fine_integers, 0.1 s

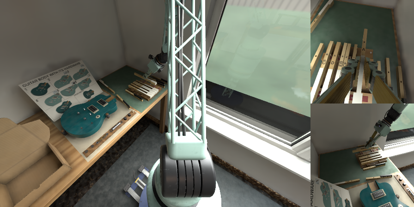R 657 -560 965, 62 -2 -79, -2 -100 1, 11. Base. Camera 28 145 1577, 42 -56 -72, -80 -60 0
65698,-55967,96505,29545,-172,10235,1069,0,0,0

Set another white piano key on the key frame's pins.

62798,-55760,95705,29730,-106,10026,0,-3,1,-1
